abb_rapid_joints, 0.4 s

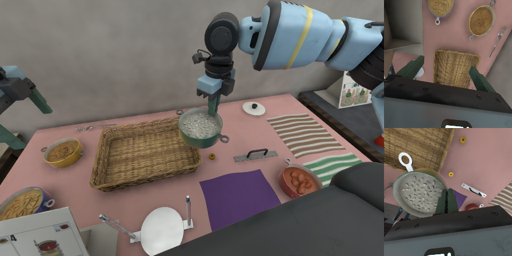R joints 129 41 -99 101 104 -90 27, 493 -202 1069, 0 0 -100, 53 -85 0, 3. L joints 127 43 -92 89 -79 100 -53, 530 261 1112, 0 1 -100, 99 -16 0, 110. Torso joints 453. Base. Head -18 46. Camera 163 -25 1369, 66 -22 -72, -31 -95 0
T_ROB_R: MoveAbsJ [128.9,41.0,-99.1,100.5,103.6,-90.3,26.7], vmax, fine, tool0;
T_ROB_R: g_MoveTo 3.3;
T_ROB_L: MoveAbsJ [127.3,43.2,-91.7,88.9,-78.5,99.9,-52.7], vmax, fine, tool0;
T_ROB_L: g_MoveTo 110.0;
Set_torso [452.5];
Set_base [0.0,0.0,0.0];
Set_head [-18.1,45.8];

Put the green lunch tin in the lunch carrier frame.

T_ROB_R: MoveAbsJ [131.0,36.0,-96.2,103.8,107.2,-91.2,23.2], vmax, fine, tool0;
T_ROB_R: g_MoveTo 0.0;
T_ROB_L: MoveAbsJ [127.4,43.3,-91.7,89.0,-78.5,99.9,-52.7], vmax, fine, tool0;
Set_base [0.1,0.0,0.0];
